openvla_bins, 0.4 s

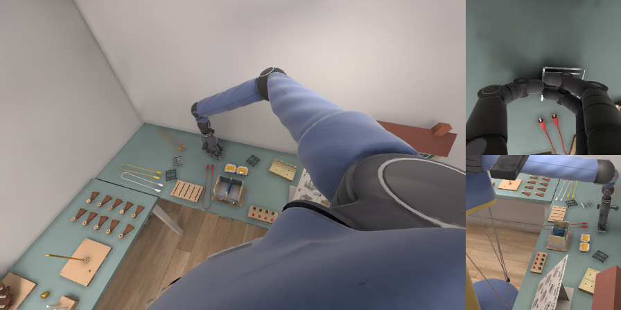R -135 -12 1173, 13 64 76, 94 17 -31, 0, tips 0 -11 158, 15 9 159, -15 9 159. Base. Camera 936, 0 -61 -80

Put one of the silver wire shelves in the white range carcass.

128 127 127 128 128 128 0 128 128 128 128 127 128 128 128 128 128 128 128
